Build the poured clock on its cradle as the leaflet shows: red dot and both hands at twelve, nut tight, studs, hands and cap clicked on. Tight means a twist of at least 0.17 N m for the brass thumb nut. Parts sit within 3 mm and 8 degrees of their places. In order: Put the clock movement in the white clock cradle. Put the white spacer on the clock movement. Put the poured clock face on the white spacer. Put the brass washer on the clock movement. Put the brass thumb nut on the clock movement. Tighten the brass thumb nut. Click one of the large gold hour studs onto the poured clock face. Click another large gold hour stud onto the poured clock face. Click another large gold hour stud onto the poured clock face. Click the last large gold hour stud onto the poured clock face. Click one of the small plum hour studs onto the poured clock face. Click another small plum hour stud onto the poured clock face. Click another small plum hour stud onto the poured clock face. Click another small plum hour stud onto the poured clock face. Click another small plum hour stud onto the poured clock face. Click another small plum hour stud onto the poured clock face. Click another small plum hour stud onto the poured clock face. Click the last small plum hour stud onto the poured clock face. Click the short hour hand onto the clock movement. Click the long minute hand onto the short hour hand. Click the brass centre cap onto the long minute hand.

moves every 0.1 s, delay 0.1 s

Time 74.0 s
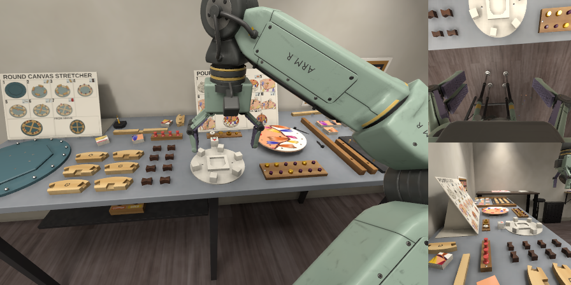C534 R505557332501600500600499502120e568539283

hold
B501501500
B504505500
B508511500
B512518500
B516523500
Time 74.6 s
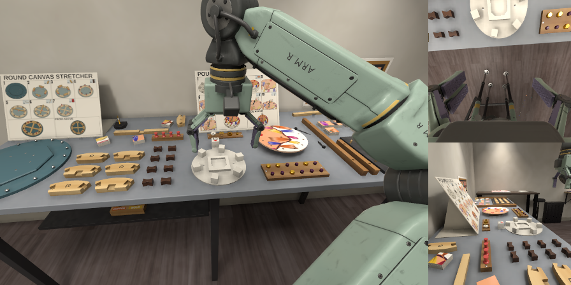C534 R505557332500600500600500502120e567539284

B520528499
B523531499
B526535499
B528538500
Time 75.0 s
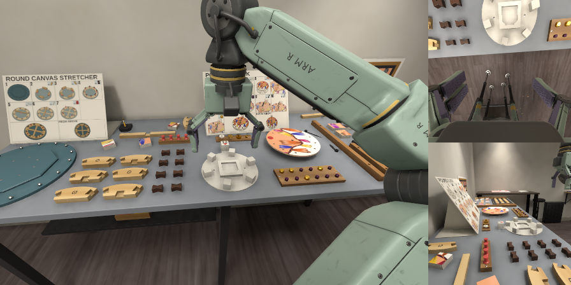C534 R505557332500600500600500502120e566539285

B529541500
B531543499
B531544499
B532545499
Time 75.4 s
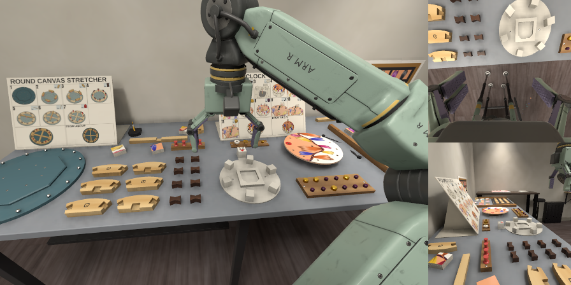C534 R505557332501600500600499502120e565539285

B531543500
B531543499
B529540499
B528538499
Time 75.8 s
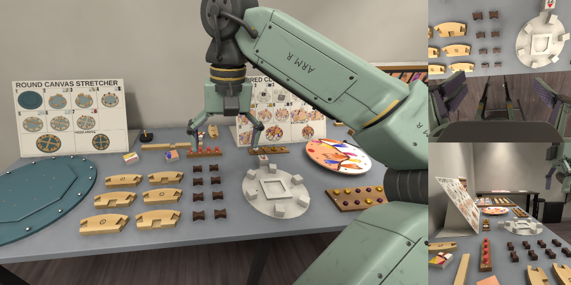C534 R505557332501600500600499502120e568539283

B525534500
B522531500
B519527500
B515521500
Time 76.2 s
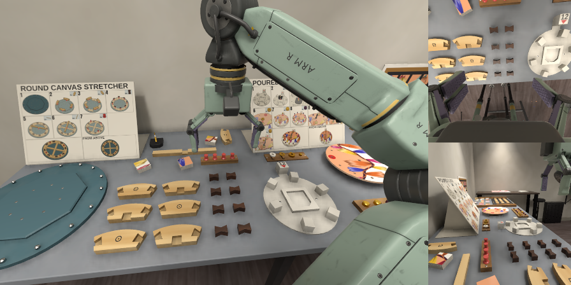C534 R505557332501600500600499502120e567539284

B511516500
B508510500
hold
hold
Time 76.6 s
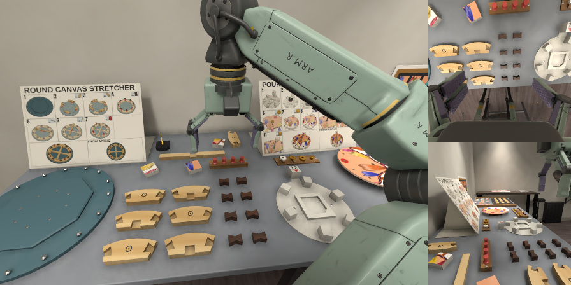C534 R505557332501600500600499502120e568539283

hold
hold
hold
hold
